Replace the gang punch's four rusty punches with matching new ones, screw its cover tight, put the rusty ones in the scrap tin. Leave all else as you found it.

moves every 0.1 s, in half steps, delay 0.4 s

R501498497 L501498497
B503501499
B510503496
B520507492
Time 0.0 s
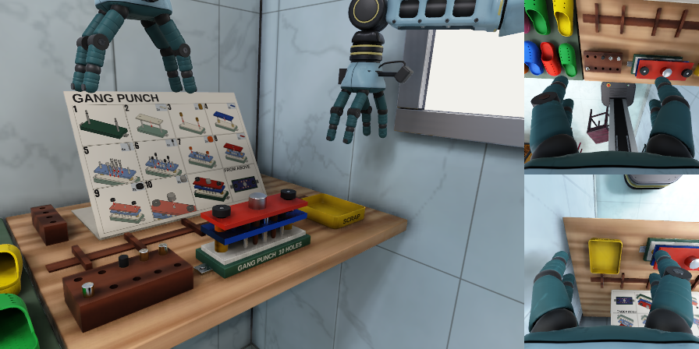C515 R545521428500600500428500431112t519434631i519566631m481566631r481434631e609463385 L456499371500600500572500569112t519566631i519434631m481434631r481566631e463439295

B529510489
B537513486
B544515483
B549517481
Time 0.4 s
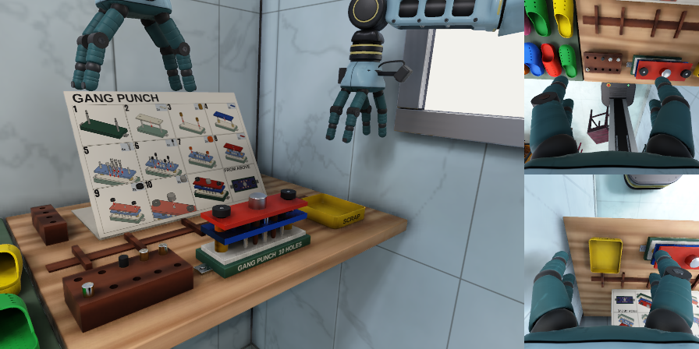C515 R544520429500600500427500432112t519434631i519566631m481566631r481434631e606463387 L455499374500600500573500568112t519566631i519434631m481434631r481566631e460439298

B550517480
B550517480
B547516481
B543514484
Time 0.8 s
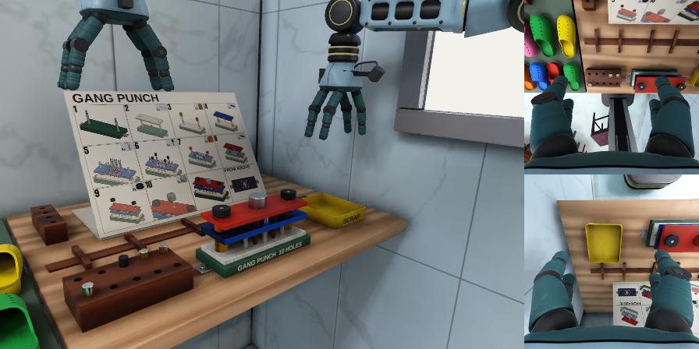C515 R533521440500600500424500435112t519434631i519566631m481566631r481434631e595463394 L441500388500600500576500565112t519566631i519434631m481434631r481566631e445439312

B536512486
B528509489
B518506493
hold
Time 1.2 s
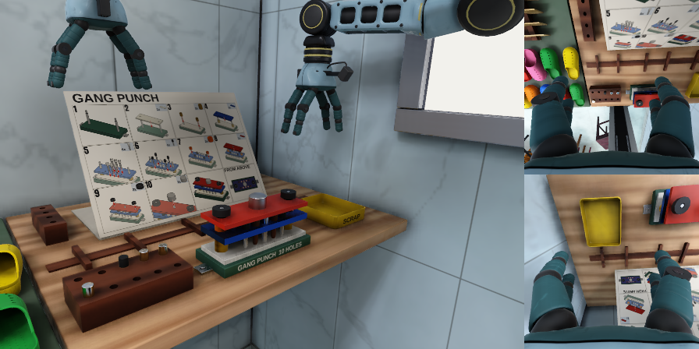C515 R523521451500600500421500439112t519434631i519566631m481566631r481434631e583463402 L429500405500600500579500561112t519566631i519434631m481434631r481566631e428439328

hold
L505496493
hold
hold
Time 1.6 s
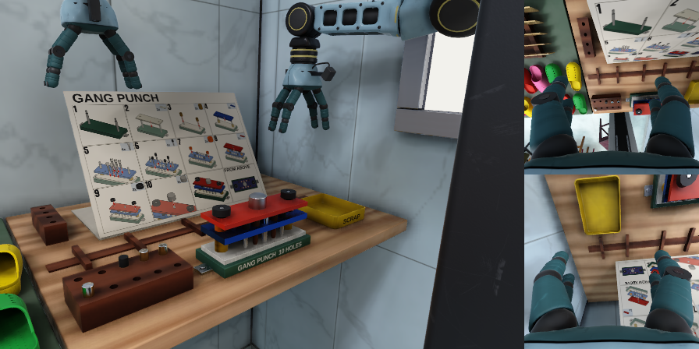C515 R519521457500600500419500441112t519434631i519566631m481566631r481434631e578463406 L423500412500600500581500559112t519566631i519434631m481434631r481566631e421439335

hold
hold
hold
hold
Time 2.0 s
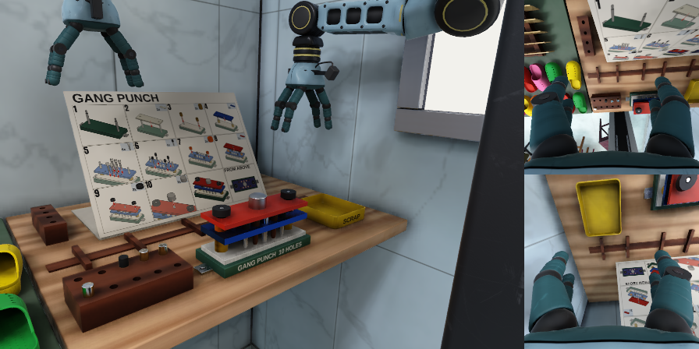C515 R520521456500600500419500441112t519434631i519566631m481566631r481434631e578463406 L425499411500600500581500559112t519566631i519434631m481434631r481566631e421439335

hold
hold
hold
hold
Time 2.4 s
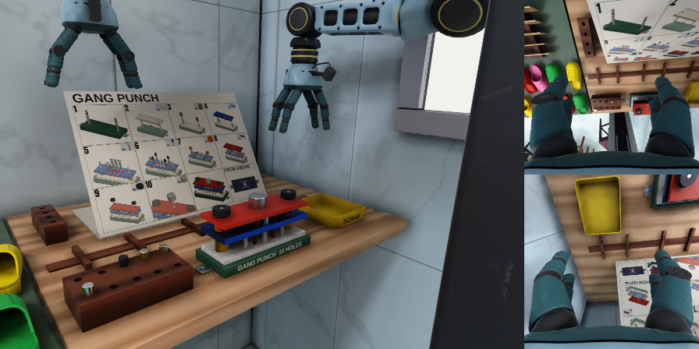C515 R520521456500600500419500441112t519434631i519566631m481566631r481434631e578463406 L424499412500600500581500559112t519566631i519434631m481434631r481566631e421439335

R501502497 L500502496
R501514497e497516502 L500514496e502516503
R502532496e497534502 L501532495e502534503
R500546496e497550502 L501548497e503548505
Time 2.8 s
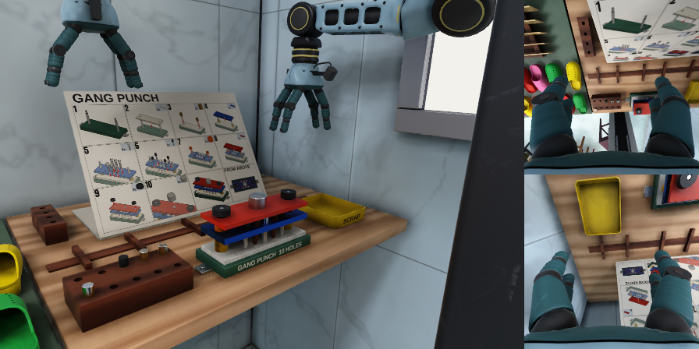C515 R520521456500600500419500441112t519434631i519566631m481566631r481434631e578463406 L424500412500600500581500559112t519566631i519434631m481434631r481566631e421439335

R499548498e497552502 L501548497e502550503
R499538498e497540502 L499538498e502540503
Re496524500
hold
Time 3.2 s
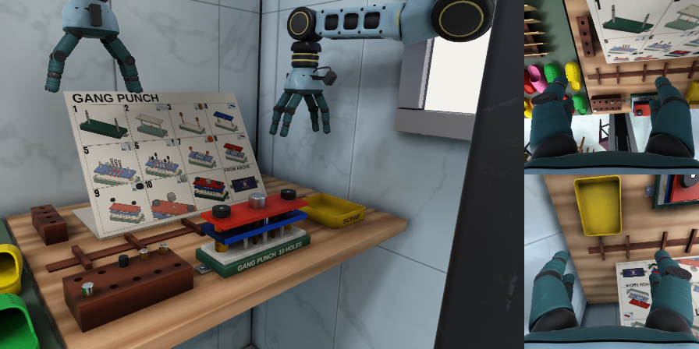C515 R520525456500600500419500441112t519434631i519566631m481566631r481434631e578467406 L424504411500600500581500559112t519566631i519434631m481434631r481566631e421443335

hold
hold
hold
hold
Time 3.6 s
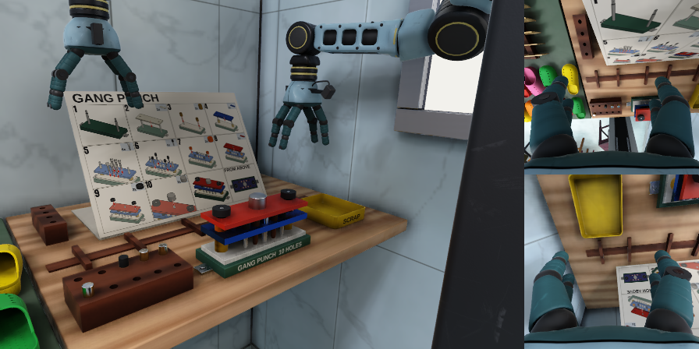C515 R520530456500600500419500441112t519434631i519566631m481566631r481434631e578472406 L424509412500600500581500559112t519566631i519434631m481434631r481566631e421448335

R499498498500546500500t500509500i500491500m500491500r500509500 L516506491500504500500t500490500i500510500m500510500r500490500
R501498497500592500500t500512500i500488500m500488500r500512500 L534514483500508500500t500488500i500512500m500512500r500488500
R500498496500630500500t500511500i500489500m500489500r500511500 L565528469500514500500t500489500i500512500m500512500r500488500
R501498495500644500500t500511499i500490499m500490499r500510499 L591540458500520500500t500489500i500511500m500511500r500489500
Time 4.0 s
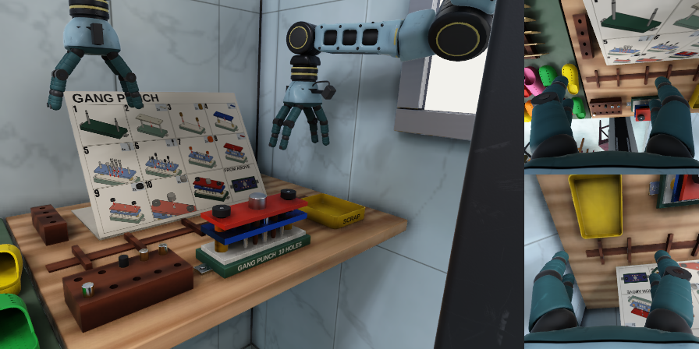C515 R520530456500600500419500441112t519434631i519566631m481566631r481434631e578472405 L424509412500600500581500559112t519566631i519434631m481434631r481566631e421448335

R500498496500648500500t500511500i500489500m500489500r500511500 L611548449500526500500t500489500i500511500m500511500r500489500
R501498497500648500500t500511500i500489500m500489500r500511500 L623554444500528500500t500489500i500511500m500511500r500489500
R501500497500648500500t500512500i500488500m500488500r500512500 L625554445501528497500t500489500i500511500m500511500r500489500
R501500497501648497500t500512500i500489500m500489500r500511500 L625554445501528497500t500489500i500511500m500511500r500489500
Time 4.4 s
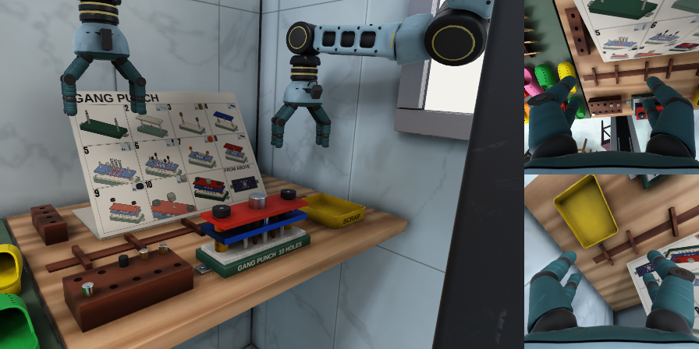C515 R520530456500600500400500496090t519447631i519553631m481553631r481447631e575475403 L432512408499600500584501554090t519553631i519447631m481447631r481553631e421451332

R501500497501648497500t500512500i500489500m500489500r500511500 L625554445499530498500t500489500i500511500m500511500r500489500
R500500496499648498500t500512500i500488500m500488500r500512500 L625554445499530498500t500488500i500511500m500511500r500489500
R501498497502648499500t500511500i500488500m500488500r500512500 L625554445499528498500t500488500i500512500m500512500r500488500
R501498497502648499500t500505500i500489500m500489500r500511500 L620552448499526498500t500494500i500512500m500512500r500489500e544538504
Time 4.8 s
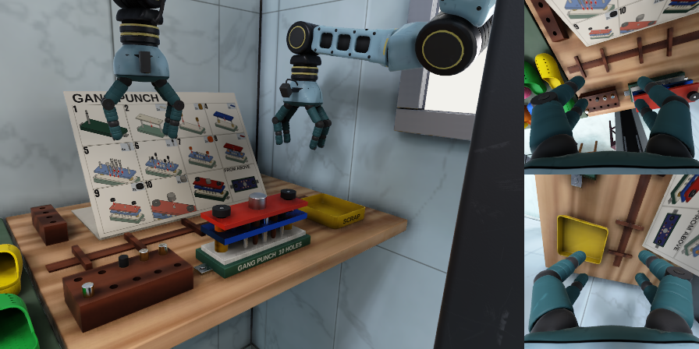C515 R520530456499600500430500572062t519462631i519541631m481541631r481459631e570480398 L452521400499600500592500540063t519539631i519459631m481459631r481541631e423458330

R501498497502648499500t500504500i500494500m500494500r500506500 L598542457500522500500t500495500i500506500m500506500r500494500e541534504
R498498497500648500500i500498499m500498499r500502499 L571530468502524499500t500498499i500502499m500502499r500498499
R498498497500648500500t500509498i500490497m500490497r500510497 L542516480502556499500t500492498i500509497m500509497r500491497
R497498495502642499500t500502499i500497499m500497499r500503499 L518508487499596498500t500499500i500502500m500502500r500497500
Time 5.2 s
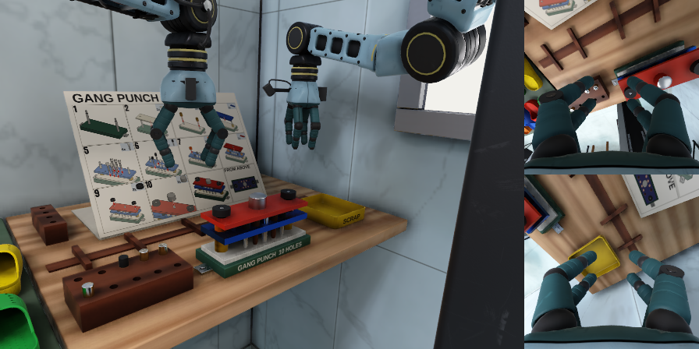C515 R520530456500600500506500600037t519475631i519528632m481528632r481472632e563483393 L473530392500600500597500524037t519525632i519472632m481472632r481528632e429464330

R495500484501606497500t500499500i500499500m500499500r500501500 L506502494499628498500
R493502469501564497500 L499500498500642500500i500498501m500498501r500502501
R489504442501538497500i500502501m500502501r500498501 L499498498500646500500
R484506417500530500500 L499498498500648500500
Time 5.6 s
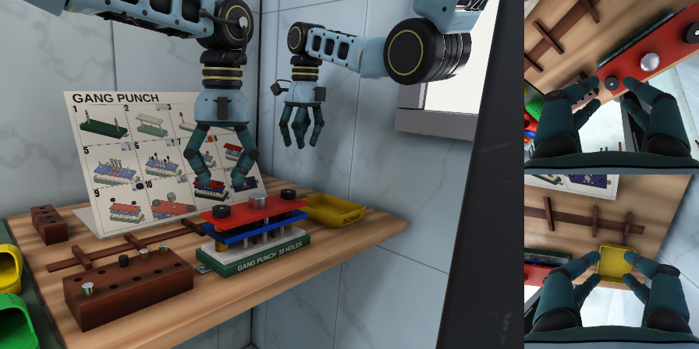C515 R520530456499600500578501563024t519481630i519521630m481521630r481479630e554485388 L482534388500600500600500497025t519520630i519479630m481479630r481521630e432465331

R480508394500532500500 L500498496499648498500e492470518
R476510384500534500500 L500498496499640498500
R475510378500534500500 L498498497499602498500
R475512378500536500500 L499498498500558500500
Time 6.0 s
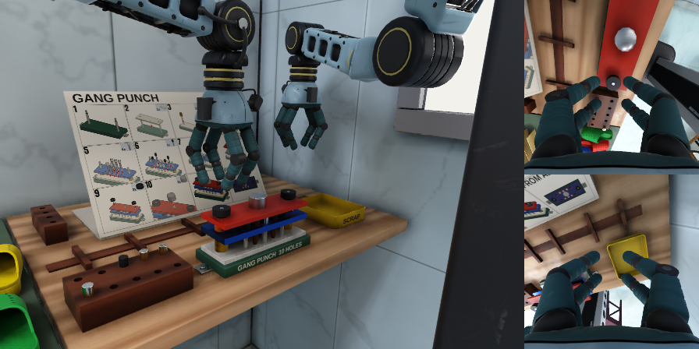C515 R518531449500600500594500534030t519477631i519523631m481523631r481477631e551488380 L482535388500600500567500425030t519523631i519477631m481477631r481523631e430459335

R475510382498534501500e507502405
R478510390497534499500e524500426
R484508412497526499500e535500452
R488506435497518499500e526500469
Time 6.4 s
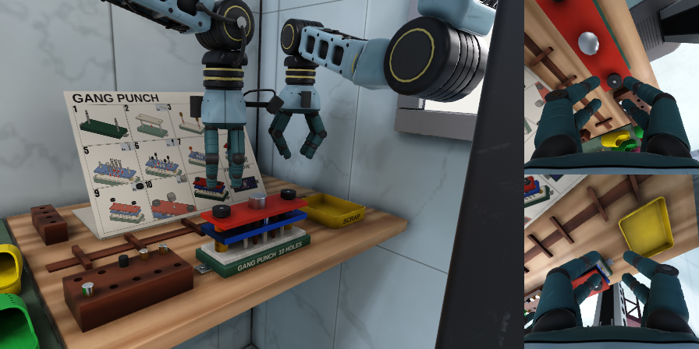C515 R514533430500600501599500515030t519477631i519523631m481523631r481477631e549491362 L482534387500600500509500400030t519523631i519477631m481477631r481523631e429456338

R495504464498510501500
R497502483
hold
hold
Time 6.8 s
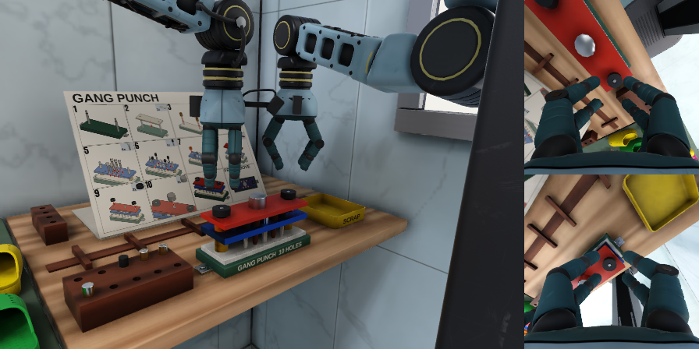C515 R511534415500600500600500499030t519477631i519523631m481523631r481477631e554490352 L482534387500600500507500400030t519523631i519477631m481477631r481523631e429455338

hold
hold
hold
R502498496
L500498496
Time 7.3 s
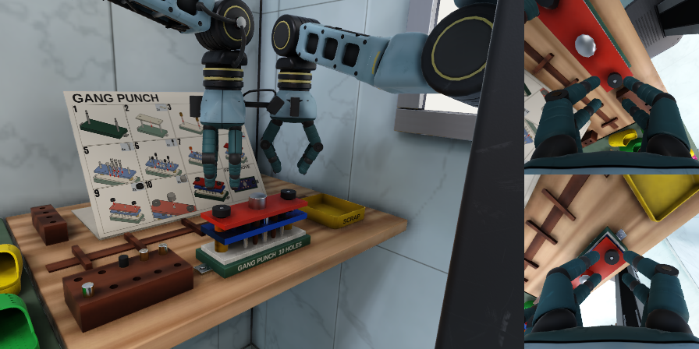C515 R511534413499600500600501497030t519477631i519523631m481523631r481477631e554490350 L482534387500600500507500400030t519523631i519477631m481477631r481523631e429455338

hold
hold
L501500497
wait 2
R499514494t500504499i500494498m500494498r500506498 L500514496t500496499i500506499m500506499r500494499
R499532491t500517494i500475490m500475490r500525490 L499532491t500485495i500522492m500522492r500478492
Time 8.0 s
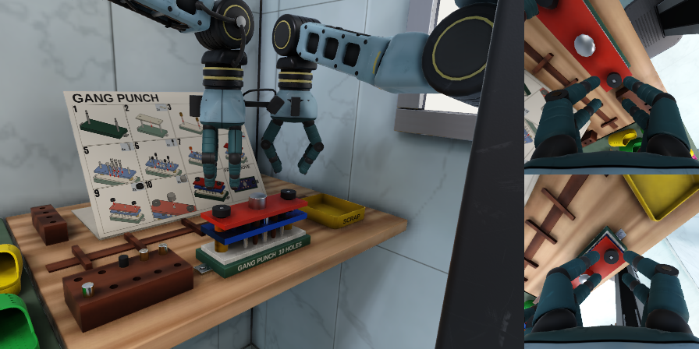C515 R511534412499600500600501497030t519477631i519523631m481523631r481477631e554490350 L482534387500600500507500400030t519523631i519477631m481477631r481523631e429455338

R499550487t500506499i500491498m500491498r500509498 L498550489t500494499i500508498m500508498r500492498
R498556489t500515494i500477490m500477490r500523490 L500556488t500485495i500521491m500521491r500479491
R499554491t500498504i500504505m500504505r500496505 L499554491t500501503i500497504m500497504r500503504
R500546496t500498503 L500546496t500500502i500497504m500497504r500503504
R501530497t500497504i500506506m500505505r500495505 L501530497t500502503i500495505m500496504r500504504
Rt500503501m500500502r500500502 Lt500497499i500504499m500504499r500496499
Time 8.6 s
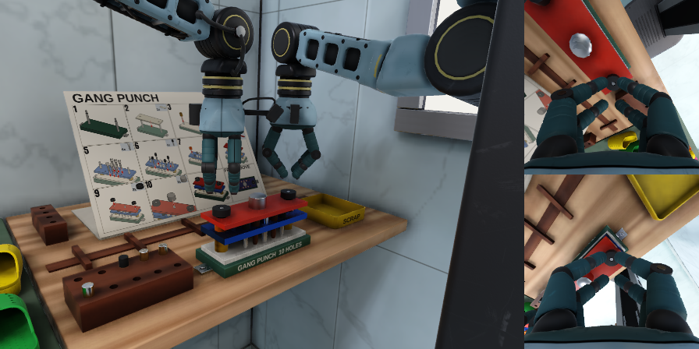C515 R510540411500600499600500497005t519487628i519509627m481509627r481491627e555490349 L482540386500600500507500400008t519513629i519490628m481490628r481510628e431458337

Rt500515493i500480489m500479489r500521489 Lt500482491i500526485m500526485r500474485
Rt500528483i500461471m500461471r500539471 Lt500472481i500539468m500540468r500460468
Rt500528481i500459466m500460467r500539467 Lt500479487i500531477m500532476r500469477
Rt499518490i500469478m500472480r500529479 Lt499483490i500526481m500528480r500475482
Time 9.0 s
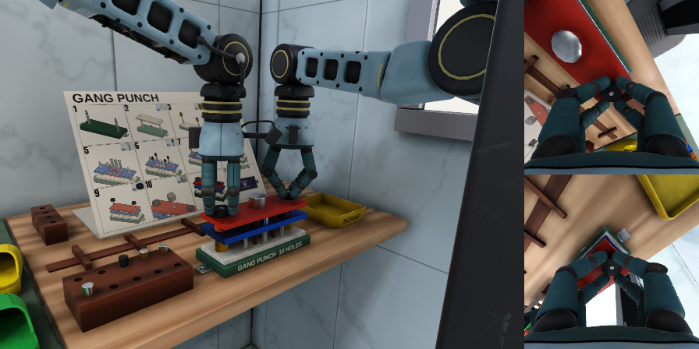C515 R510547411500600500600500497008t519487631i519511631m481511631r481489631e555490349 L482547386500600500507500400006t519512631i519490630m481489631r481511631e433460336

Rt498509496i500478486m500481488r500522487 Lt499485492i500524483m500526482r500477484
Rt498508496i500479487m500483489r500520488
R499496498502476499500t498506497i500483490m500486492r500517491 L501496495500476500500t498486492i500524484m500525483r500478485
R499496498502430499500t498503499i500488494m500491495r500512494e536508534 L501496495500430500500t498487493i500522485m500524484r500479486
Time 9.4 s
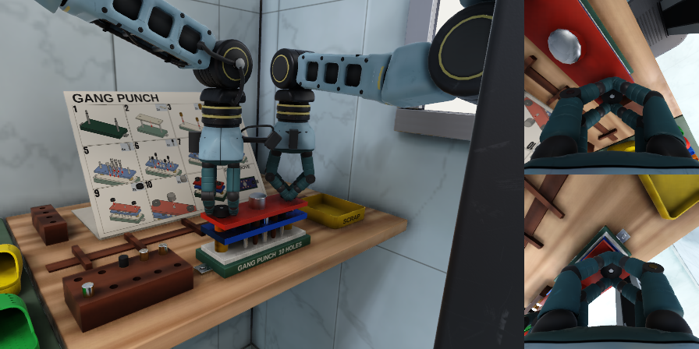C515 R511548411500600499600500497000t520498626i519504628m481502627r481496628e556490348 L482548386500600500507500400000t520504627i519498627m481496627r481501626e433461336

R499496498500388500500t499500501i500492497m500495498r500508497 L502496496500388500500t498488494i500521487m500522486r500481488
R499496498500362500500t499499501i500495498m500497499r500505498 L502496496500362500500t498489495i500519488m500521487r500483489
R499498498500354500500t499498501i500496498m500499500r500503499 L502496496500354500500t498490495i500518489m500520488r500484490e509534472
R499498498498352501500t499498501i500498499m500501500r500501499 L502498496500352500500t499491496i500516491m500518490r500485492
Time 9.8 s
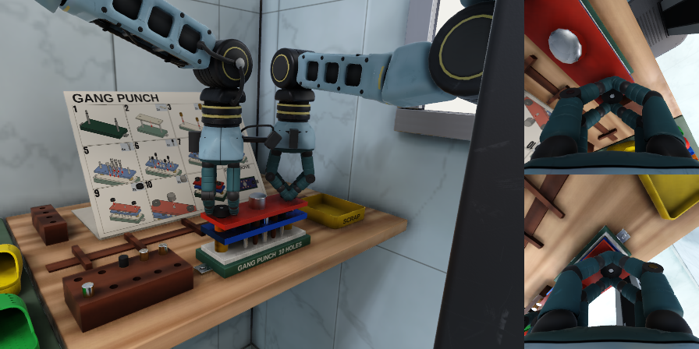C515 R511547411500600500600500503000t520498627i519505629m481502628r481496629e557491350 L482547386500600500513500401000t520504627i519497627m481496628r481501627e433461336

R499498498498350501500t499497502i500499500m500501501r500501500e563492579 L502498496500350500500t499492497i500514493m500516492r500488494
R499498498498350501500i500499500m500502501r500499501 L502498496500350500500t499494498i500512494m500514493r500490495
R499498498498350501500t499497502i500499500m500502501 L502498496501350502500t498495498i500510495m500512494r500492496
R498500497498350501500t499497501i500500499m500503501r500499500 L501498497501350502500t498498499i500506497m500508496r500495498
